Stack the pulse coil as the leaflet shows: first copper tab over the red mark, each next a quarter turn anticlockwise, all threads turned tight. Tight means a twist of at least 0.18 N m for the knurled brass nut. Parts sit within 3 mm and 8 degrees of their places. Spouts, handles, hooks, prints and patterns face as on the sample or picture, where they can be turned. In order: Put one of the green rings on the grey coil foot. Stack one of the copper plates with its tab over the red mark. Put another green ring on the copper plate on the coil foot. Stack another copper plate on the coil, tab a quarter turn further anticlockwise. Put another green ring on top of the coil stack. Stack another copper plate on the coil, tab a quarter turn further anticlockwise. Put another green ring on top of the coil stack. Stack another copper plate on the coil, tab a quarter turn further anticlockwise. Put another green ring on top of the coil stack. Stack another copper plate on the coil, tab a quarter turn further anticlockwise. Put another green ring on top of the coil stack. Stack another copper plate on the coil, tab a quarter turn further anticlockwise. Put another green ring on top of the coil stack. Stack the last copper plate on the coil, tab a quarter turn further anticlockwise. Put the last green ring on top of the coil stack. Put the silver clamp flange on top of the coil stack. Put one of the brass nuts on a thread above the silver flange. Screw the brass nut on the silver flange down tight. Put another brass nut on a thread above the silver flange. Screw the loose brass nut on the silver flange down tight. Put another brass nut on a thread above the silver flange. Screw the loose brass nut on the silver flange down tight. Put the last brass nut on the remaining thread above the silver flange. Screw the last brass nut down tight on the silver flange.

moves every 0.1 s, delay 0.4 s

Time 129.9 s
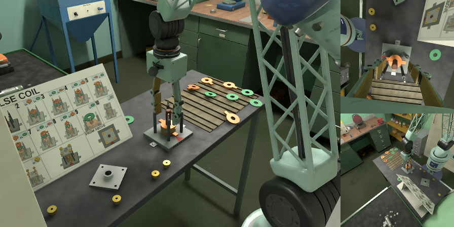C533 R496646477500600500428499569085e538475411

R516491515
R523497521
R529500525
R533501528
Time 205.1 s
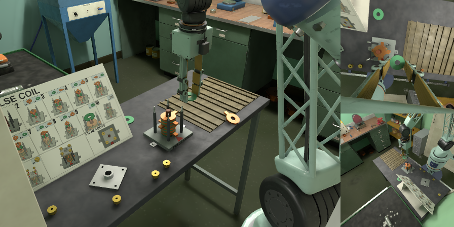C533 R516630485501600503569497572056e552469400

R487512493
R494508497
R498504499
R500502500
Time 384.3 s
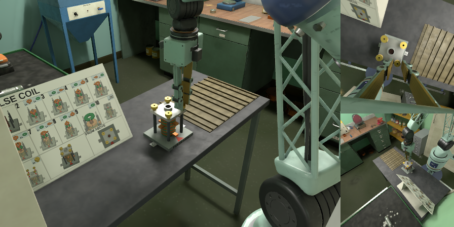C533 R510633476500600500549500587034e550469399

R500500500500461500500
R500500500500461500500
R500500500500461500500
R500500500500463500500
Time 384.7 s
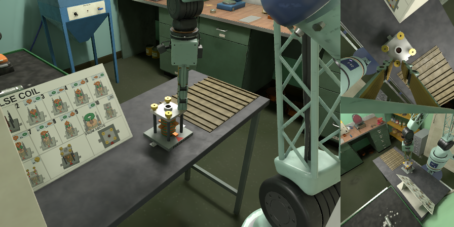C533 R510633476500600500492500600034e550469399

R500500500500470500500
R500500500500479500500
R500500500500489500500
hold
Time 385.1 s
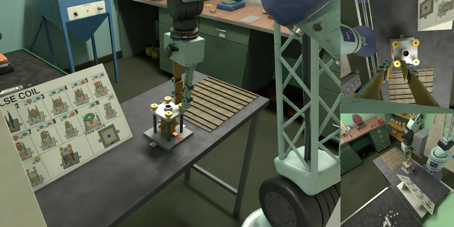C533 R510633476500600500438500579034e550469399

hold
R500500500500500500487
hold
hold
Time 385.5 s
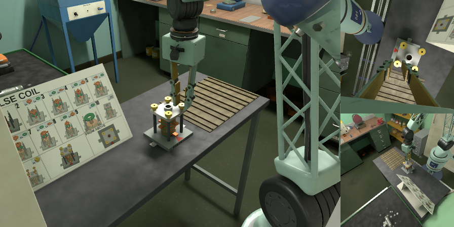C533 R510633476500600500416500554034e550469399

hold
R500500500500500500493
hold
R500500500500502500500
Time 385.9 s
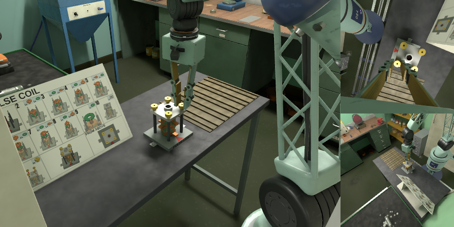C533 R510633476500600500415500553025e550469399

R500502500500508500500
R500504500500516500500
R500504500500527500500
R500504500500535500500
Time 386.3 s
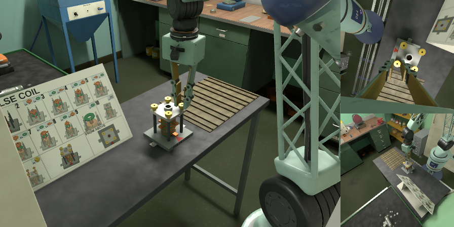C533 R510633476500600500416500554024e550469399

R500504500500539500500
R500504500500540500500
R500504500500540500500
R500504500500539500500
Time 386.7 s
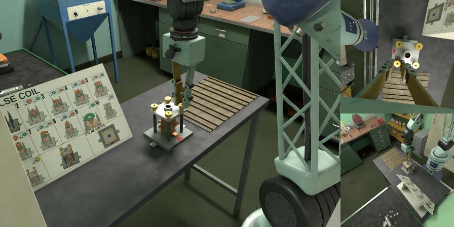C533 R510633476500600500435500576024e550469399

R500504500500539500500
R500504500500540500500
R500504500500540500500
R500504500500540500500
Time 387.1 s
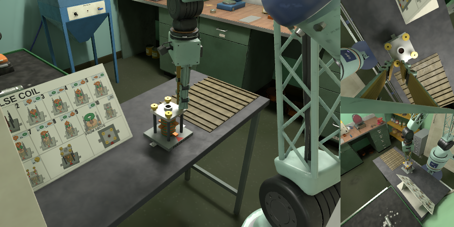C533 R510633476500600500489500599024e550469399

R500504500500540500500
R500504500500540500500
R500504500500539500500
R500504500500539500500
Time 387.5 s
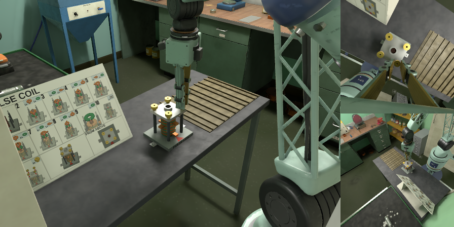C533 R510633476500600500546500589024e550469399

R500504500500540500500
R500504500500540500500
R500504500500540500500
R500504500500540500500
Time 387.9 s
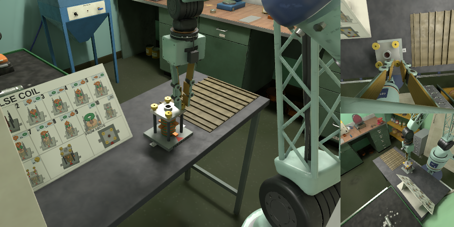C533 R510633476500600500587500549024e550469399

R500504500500540500500
R500504500500539500500
R500504500500539500500
R500504500500540500500
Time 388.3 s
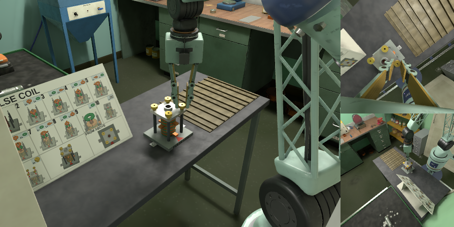C533 R510633476500600500600500492024e550469399

R500504500500540500500
R500504500500539500500
R500504500500539500500
R500504500500540500500
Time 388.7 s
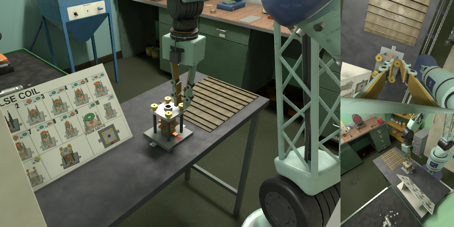C533 R510633476500600500578500438024e550469399

R500504500500540500500
R500504500500540500500
R500504500500540500500
R500504500500540500500
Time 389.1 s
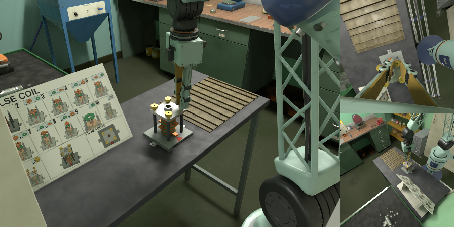C533 R510633476500600500531500405024e550469399

R500504500500539500500
R500503500500538500500
R500502500500531500500
R500501500500522500500
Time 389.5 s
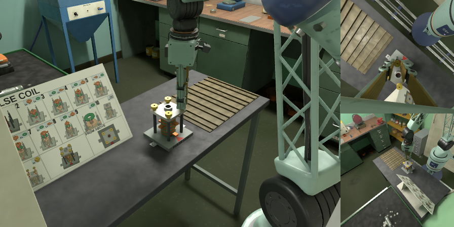C533 R510633476500600500472500404024e550469399

R500501500500512500500
hold
hold
R500501500500500500510
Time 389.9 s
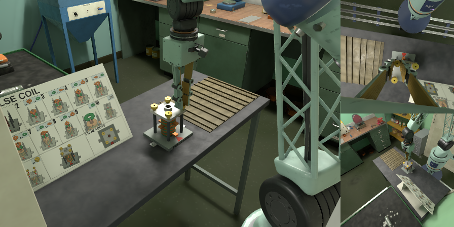C533 R510633476500600500430500429024e550469399

R500501500500500500509
hold
R500500500
R500499500500499500500
R500499500500492500500
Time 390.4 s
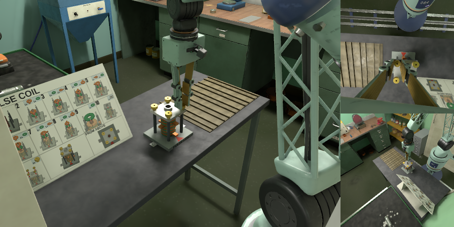C533 R510633476500600500425500434024e550469399

R500500500500484500500
R500500500500473500500
R500500500500465500500
R500500500500462500500
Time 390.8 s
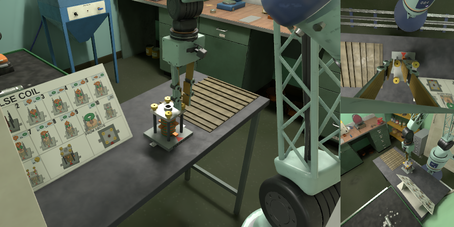C533 R510633476500600500425500433033e550469399

R500500500500461500500
R500500500500461500500
R500500500500461500500
R500500500500461500500
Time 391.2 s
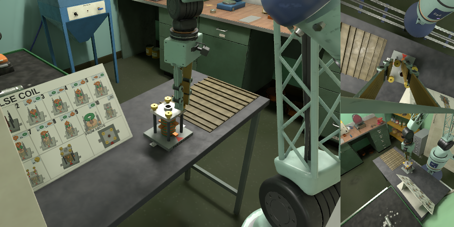C533 R510633476500600500455500411034e550469399

R500500500500461500500
R500500500500461500500
R500500500500461500500
R500500500500461500500
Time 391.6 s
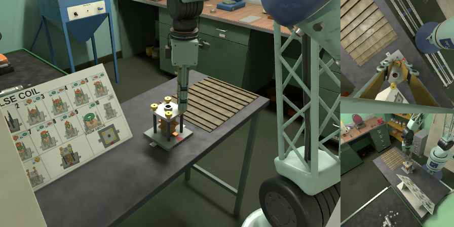C533 R510633476500600500512500401034e550469399

R500500500500461500500
R500500500500461500500
R500500500500461500500
R500500500500461500500
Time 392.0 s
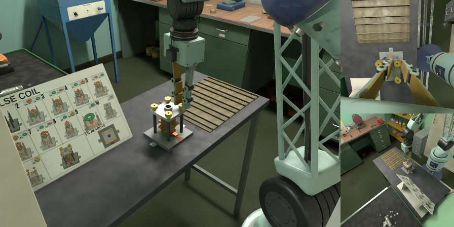C533 R510633476500600500565500424034e550469399

R500500500500461500500
R500500500500461500500
R500500500500461500500
R500500500500461499500
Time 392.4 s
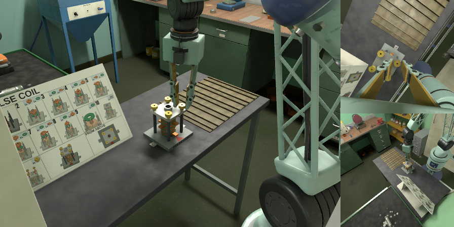C533 R510633476500600500596500473034e550469399

R500500500500461499500
R500500500500461500500
R500500500500461500500
R500500500500461500500
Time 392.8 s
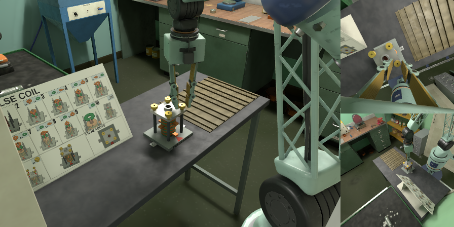C533 R510633476500600500595500531033e550469399

R500500500500461500500
R501500500500461500500
R500500500500461500500
R500500501500461500500
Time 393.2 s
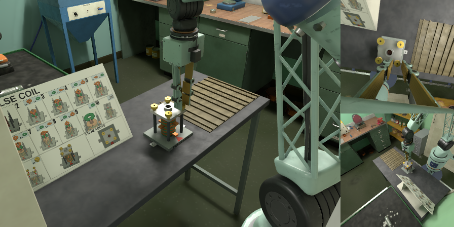C533 R510633476500600500562500579033e550469399

R500500500500461500500
R500500500500461500500
R500500500500461500500
R500500500500461500500
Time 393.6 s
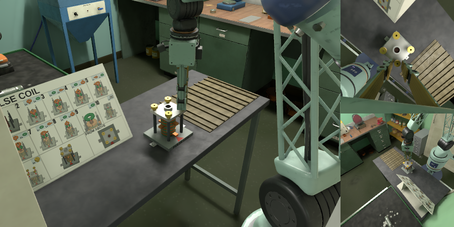C533 R510633476500600500507500600033e550469399

R500500500500463500500
R500500500500470500500
R500500500500478500500
R500500500500489500500
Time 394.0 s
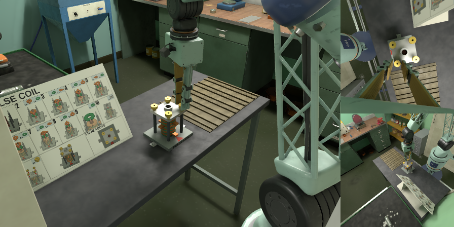C533 R510633476500600500451500587034e550469399

R500500500500497500500
hold
hold
R500500500500500500487
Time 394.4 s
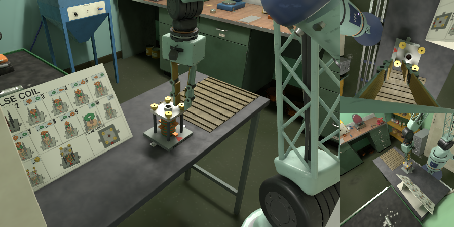C533 R510633476500600500417500556034e550469399

hold
hold
hold
hold
hold
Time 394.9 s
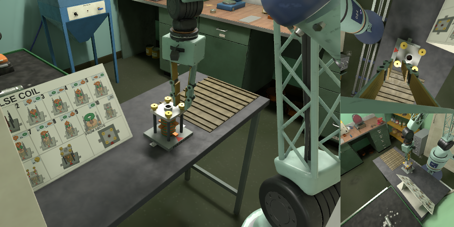C533 R510633476500600500415500553032e550469399

R500501500500505500494
R500503500500512500500
R500504500500521500500
R500504500500531500500
